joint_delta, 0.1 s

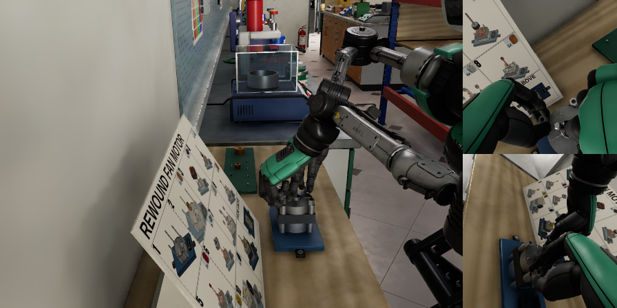R joints 122 56 -113 131 75 -34 25, 433 -33 953, 15 13 -98, 51 84 19, 2, tips 15 39 124, 25 55 126, 6 57 125, -10 40 63, -21 39 57. L joints 100 40 -85 114 66 -79 78, 493 31 952, -13 -15 -98, -99 4 13, 5, tips 17 -37 124, 24 -56 125, 6 -58 125, -10 -40 63, -21 -40 57. Torso joints 210. Base. Camera 573 762 1363, 3 -92 -39, -100 -2 -3

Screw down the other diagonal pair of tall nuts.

R467484537547301380844498t502512496i497491497m500494497r500500498l501501497 L469553521502548618279495t499486495i499506498m499507497r500500498l501500499 B500500500
